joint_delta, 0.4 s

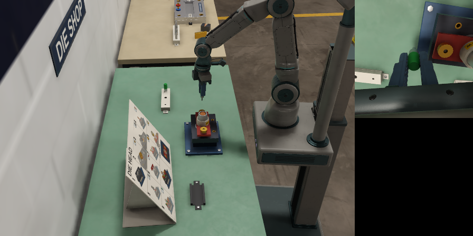R joints 6 5 0 128 -1 46 -24, 414 -36 170, 1 -1 -100, -32 95 -1, 16. Torso joints 538. Base. Camera 365 1414 1155, 9 -78 -62, -100 -9 -3

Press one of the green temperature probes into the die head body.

R418436570554504516729484 B500500500
